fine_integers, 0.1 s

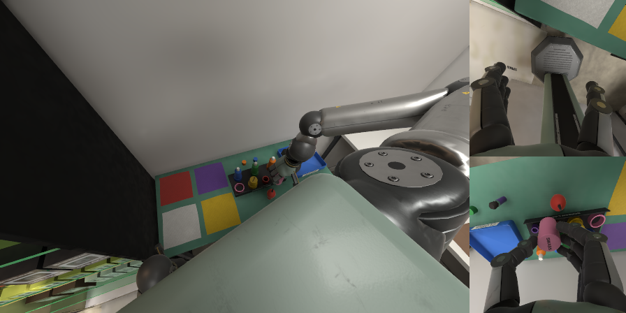R 290 -400 170, 14 -5 -99, 33 94 0, 34, tips 0 -24 144, 23 22 146, 0 27 147, -23 22 146. L 211 105 102, 0 0 -100, 0 -100 0, 126, tips 0 76 145, 23 -74 147, 0 -74 147, -23 -74 147. Base. Camera 106 -47 805, 48 -32 -82, -55 -83 -1
28998,-40031,17028,5004,29534,-372,3391,0,-2442,14447,2303,2196,14564,0,2718,14682,-2303,2197,14564,21092,10522,10194,-31385,-2,-19,12610,0,7575,14486,2303,-7409,14653,0,-7409,14652,-2303,-7409,14653,0,0,0

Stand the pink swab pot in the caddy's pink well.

31470,-36109,16922,5406,29538,-330,1880,0,-2219,14443,2303,2256,14566,0,2118,14582,-2303,2258,14565,21103,10520,10202,-31402,1,7,12610,0,7576,14485,2303,-7410,14652,0,-7410,14652,-2303,-7410,14652,1,1,0
